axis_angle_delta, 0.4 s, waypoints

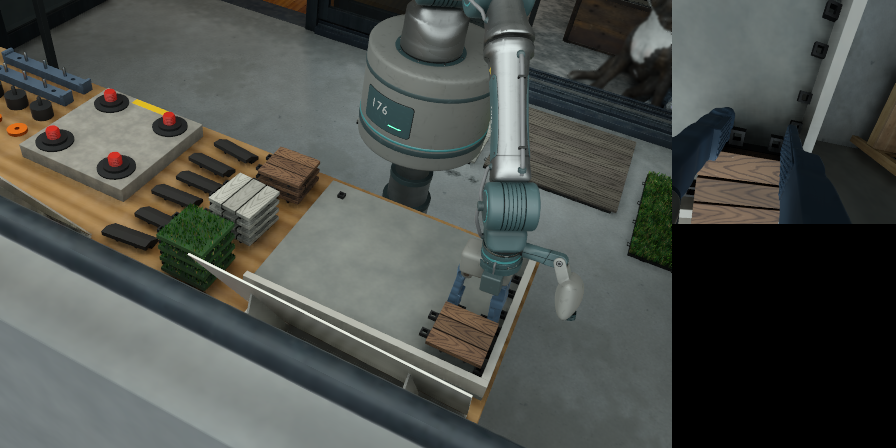R 495 540 53, -5 11 -99, -29 95 12, 56. Base. Camera 1240 804 919, -55 -48 -68, -71 70 8

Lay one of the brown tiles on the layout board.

position: 0.4 0.8 -2.1; rotation: -0.11 0.96 -0.25 1.3; gripper: 4.6
